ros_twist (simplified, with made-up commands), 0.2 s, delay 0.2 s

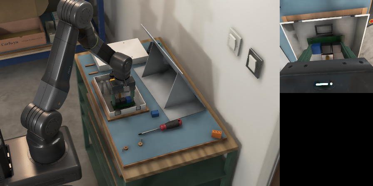R 447 184 45, 0 0 -100, -100 0 0, 79. Base. Camera 19 -1194 1370, 26 70 -66, 94 -34 1

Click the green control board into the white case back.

twist: {linear: {x: 0.000, y: 0.000, z: 0.000}, angular: {x: 0.00, y: 0.00, z: 0.00}}
gripper: {position: 0.094}
cmd_vel: {linear: {x: 0.000, y: 0.000}, angular: {z: 0.00}}
